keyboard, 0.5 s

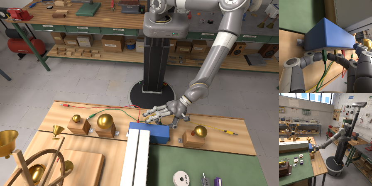R 100 701 305, -68 59 -44, -72 -66 21, 11, tips 0 -21 158, 30 96 175, 0 14 159, -30 96 176. Base. Camera 760, -1 80 60, 100 1 0

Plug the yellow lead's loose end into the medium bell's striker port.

> d28 r18 w38 k1 q3 l1 z16 thumb 0 -5 0 index 0 23 -14 middle 0 9 1 ring 0 26 -16
